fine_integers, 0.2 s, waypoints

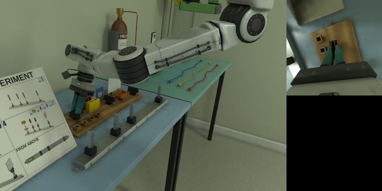R 876 151 63, 5 35 -94, 99 -13 0, 12. Base. Camera 209 901 541, 41 -83 -37, -88 -47 8
87625,15107,6287,-21657,-19018,-3905,1152,0,0,0

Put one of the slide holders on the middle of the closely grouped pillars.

86182,15129,8343,-22716,-17931,-4091,773,15,-12,3
